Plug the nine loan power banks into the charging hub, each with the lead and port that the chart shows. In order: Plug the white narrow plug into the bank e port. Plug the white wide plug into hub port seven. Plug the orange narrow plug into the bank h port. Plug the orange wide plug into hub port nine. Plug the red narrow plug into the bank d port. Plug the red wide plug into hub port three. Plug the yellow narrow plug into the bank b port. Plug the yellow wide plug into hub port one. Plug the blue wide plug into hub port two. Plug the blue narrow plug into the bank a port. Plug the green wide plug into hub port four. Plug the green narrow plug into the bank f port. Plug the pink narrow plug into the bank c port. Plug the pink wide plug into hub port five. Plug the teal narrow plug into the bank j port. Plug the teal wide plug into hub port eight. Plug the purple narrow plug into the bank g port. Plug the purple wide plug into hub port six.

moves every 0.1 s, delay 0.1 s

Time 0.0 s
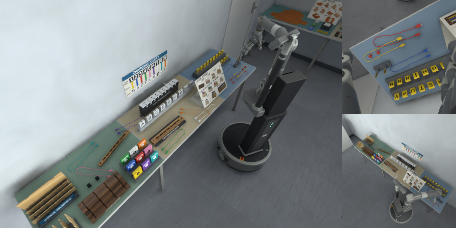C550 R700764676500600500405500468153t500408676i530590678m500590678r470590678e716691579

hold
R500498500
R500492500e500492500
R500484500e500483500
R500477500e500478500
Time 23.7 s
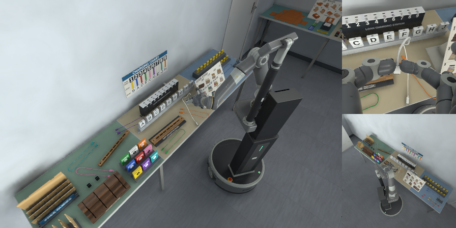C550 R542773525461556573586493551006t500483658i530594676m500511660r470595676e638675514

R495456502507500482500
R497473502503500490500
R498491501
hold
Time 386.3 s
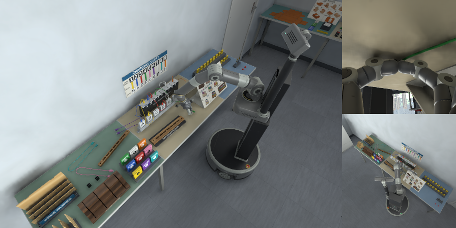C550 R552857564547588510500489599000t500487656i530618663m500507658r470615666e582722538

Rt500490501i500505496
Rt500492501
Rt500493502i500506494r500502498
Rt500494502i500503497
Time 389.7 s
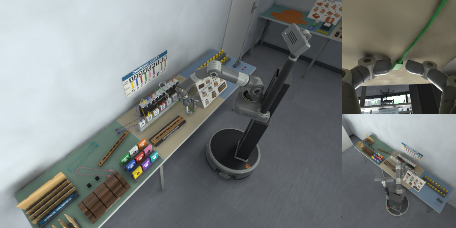C550 R555857564544588482556489582018t500478657i530625657m500519660r470621660e582722547

Rm500495500
Rt500503501m500495500
Rt500503501m500495500
Rt500503501m500495500
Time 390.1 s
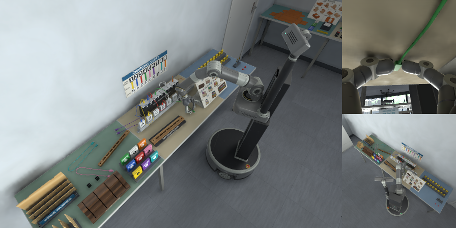C550 R555857564544588482556489582010t500481657i530625657m500514660r470621661e582722547

Rt500499500m500499499
Rt500502498i500497502m500494496r500502498
Rt500505496i500493506m500489492r500498501
Rt500508496i500493506m500486492r500495504
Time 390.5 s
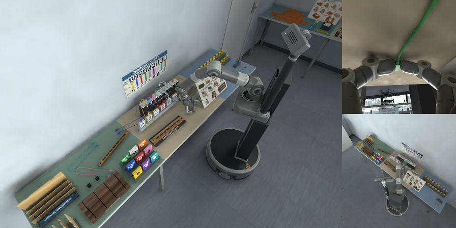C550 R555857564544588482556489582006t500482657i530624658m500512660r470620661e582722547

Ri500492506r500493505
Rt500509496i500492506m500486492r500495504
Ri500492506m500486492r500497502
R500502500t500510495i500492506r500499500
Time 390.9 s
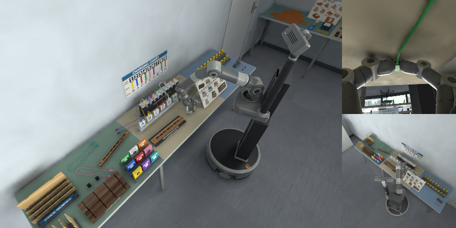C550 R555857564545588482556488582006t500482657i530619662m500511659r470609669e582722547

hold
R496499497499499501500
R487493492498496502500
R477483487496493506500i500492506m500485492r500505497
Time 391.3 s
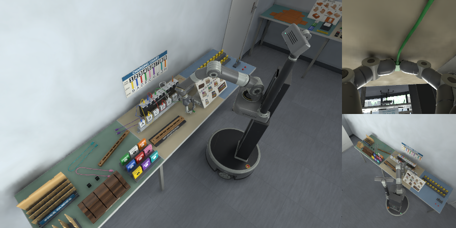C550 R554857564545588483556488582006t500482658i530617663m500511660r470603673e582722546

R471471486496492511500i500492505
R471463490497493517500i500492505
R476463495498495523500i500492505
R482467500500499527500i500492505
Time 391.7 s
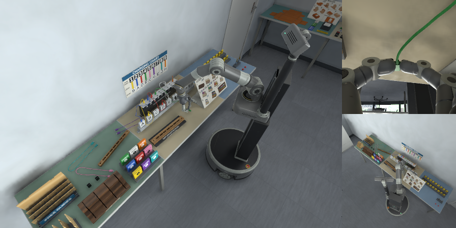C550 R542846559532593483547500588006t500482658i530607670m500511660r470607671e587712545

R486470504502501528500
R488472505504503528500
R488473506505505528500
R488474509507506526500
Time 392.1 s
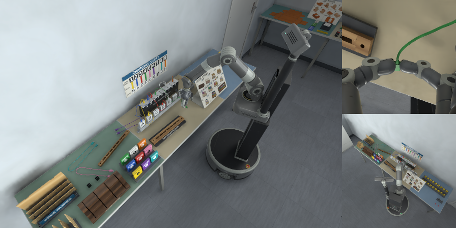C550 R534832560492599486544517588006t500482658i530600675m500511660r470608670e603692547

R488475511510506524500
R487476511513507523500
R486476513516507521500
R485478514519508519500
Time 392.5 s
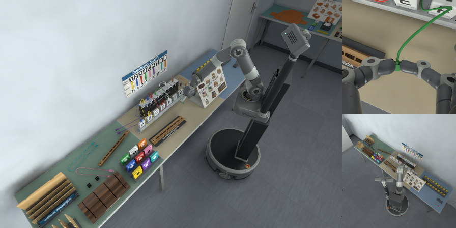C550 R528821564456590502544520587005t500482658i530599675m500511660r470608670e618681550

R483481514521509517500e498501480
R483484513522511514500e489507472
R484486514522514512500
R483487514520517511500
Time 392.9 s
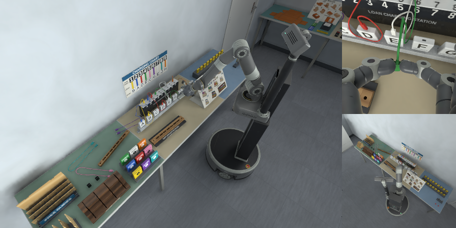C550 R520811572438571533552506585005t500482658i530599675m500511660r470608670e618680543

R483488513518521510500
R483493514514519508500
R482501517508511504500
R482507521
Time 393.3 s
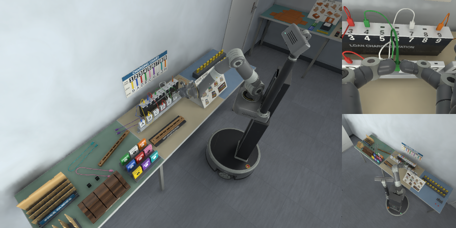C550 R513806578443550564573495569006t500482658i530599675m500511660r470608670e609689530

R486511524t500508496i500499500m500489494
R492515522m500489493
R500519520t500509495m500487492
R506521517i500498501
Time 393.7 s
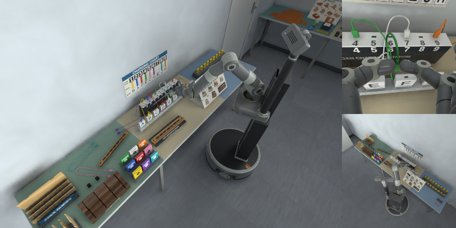C550 R507810588445548568575494566006t500482658i530598675m500511660r470608670e601696531

R508521514t500508495i500497501m500489493
R507520509t500505497m500493496r500499500
R505517506m500494496
R504513504i500499500
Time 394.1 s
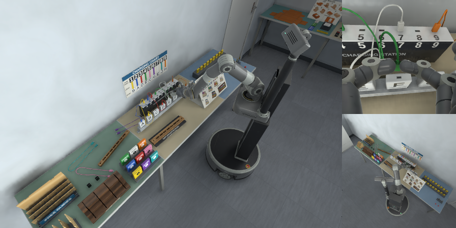C550 R510819594444548568575494566006t500482658i530595676m500511660r470607671e596701533

Rr500496502
Rm500494497r500494503
hold
Rr500495503
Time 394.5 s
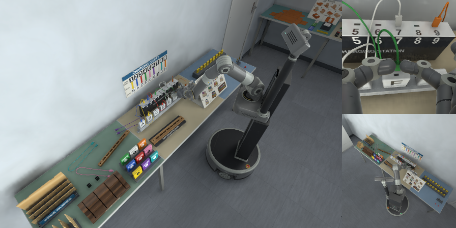C550 R511823595444548568575494566006t500483658i530594676m500511660r470603672e594703533

R501502500500501501500t500504497r500495502
R503505498501501504500
R503506497502501505500
R502506499r500498501
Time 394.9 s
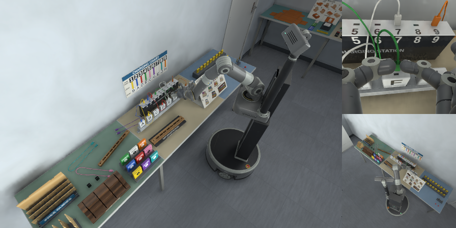C550 R511824595444546568576496565006t500483658i530594676m500511661r470597675e594704533

R500505500
R500503501
R500503500
R500503500
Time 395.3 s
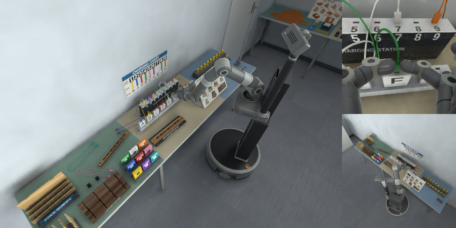C550 R512825595443544569576497565006t500483657i530594676m500512661r470595676e592706531

R500503500t500505497m500492495
Rt500506497m500490494
Rt500507496m500489493
Rt500508496m500487492
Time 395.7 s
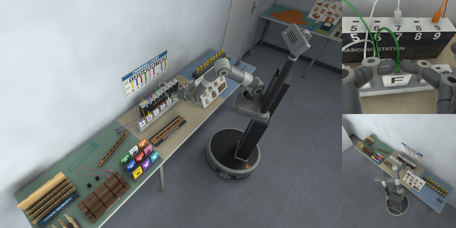C550 R512826595443544569576497565006t500483657i530594676m500512661r470595676e592707531

Rt500509495m500486491
R501501500500499500500m500485491
R501500501500496500500
R501500501500494500500
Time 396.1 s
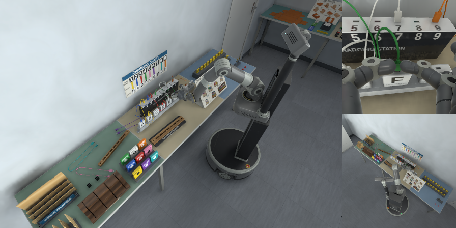C550 R512826594442544569576497565006t500483657i530594676m500511660r470595676e592707531

R501501501
R501502501500498500500
hold
R500502501
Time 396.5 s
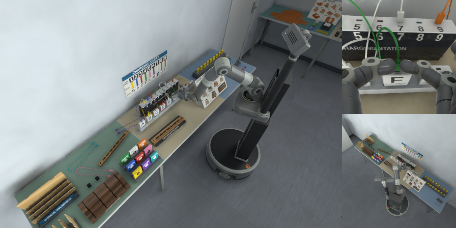C550 R512826594439544566572497569006t500483657i530594676m500511660r470595676e592706533

hold
hold
R500501502495500494500
R499501502490501489500
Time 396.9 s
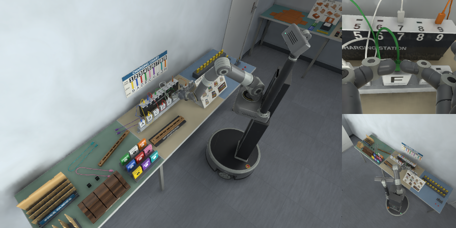C550 R512826594439545565572496570006t500483657i530594676m500511660r470595676e592706533

R499500503488501487500t500508496m500487493r500499500
R500501501488501487500t500509495m500486491
R500501501490501489500m500485491
R500501500491501491500t500508496m500486492
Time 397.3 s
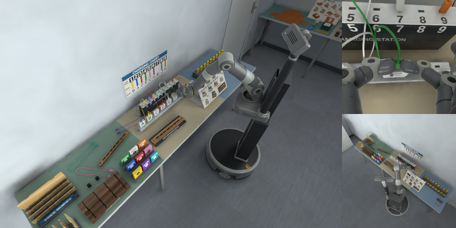C550 R512826595451566557572495569006t500483658i530594676m500511660r470594676e597699537

R499501500492501491500t500509495m500485491
R498501501492501491500
R498501501492501491500
R499501501491501491500
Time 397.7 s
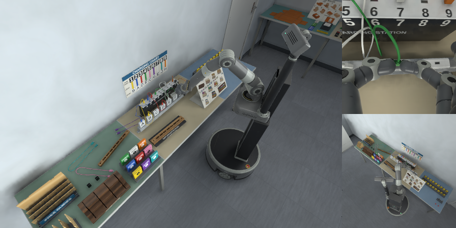C550 R512826595461578549573494568006t500483658i530594676m500511660r470594676e599696542

R499501501490501490500
R499502501489501488500
R500502501487501487500
R500502501488501488500
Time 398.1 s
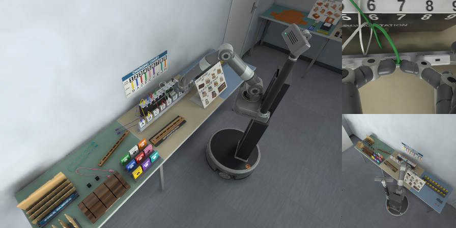C550 R512826595475589537573492568006t500483658i530594676m500511660r470594676e600696561

R500504501493500493500
R501507500497500497500
R502508499
R501510500
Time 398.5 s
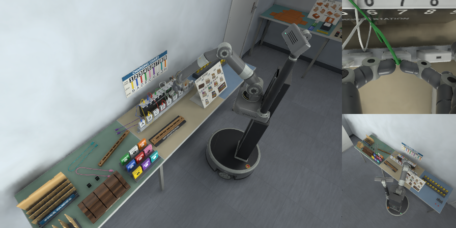C550 R512827595482594529572493569006t500483658i530594676m500511660r470594676e600700571

R501510501
R501512501
R501513501
R502513501
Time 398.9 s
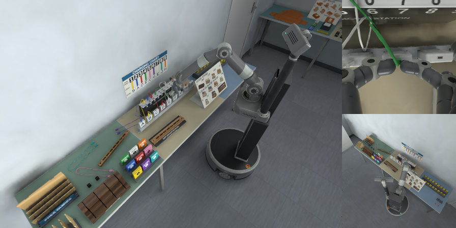C550 R511828595482594529572493569006t500482657i530594676m500512659r470594676e600700572

hold
R501509501
hold
hold
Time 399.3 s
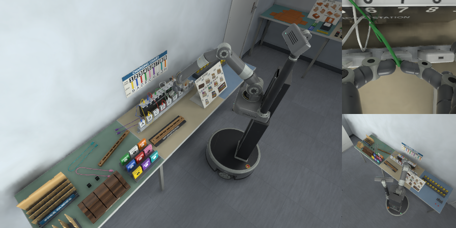C550 R512829595482594529573493569006t500483657i530594676m500512659r470594676e600701572

hold
hold
R501504501t500504498m500492497
R501500501t500500499m500499500
Rt500498500m500501500
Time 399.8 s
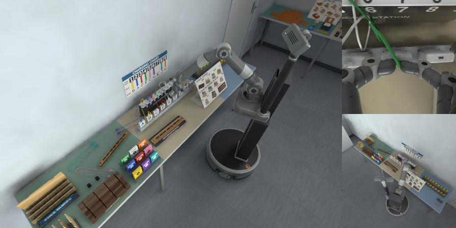C550 R512829595483594528572493569006t500482657i530594676m500512659r470594676e600701572

R500500501t500497500m500503500
R500498500t500496500m500505500
R500497500t500496500
Rt500498500i500510495m500505500r500510495
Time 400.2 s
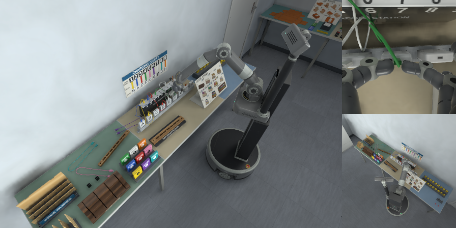C550 R512828595483594529573492568013t500479657i530594676m500515659r470594676e600700572

Ri500517491m500504501r500517491
Rt500500501i500517491r500517491
Ri500516490r500516490
R501498499501499500500t500496501i500514489m500504501r500514489
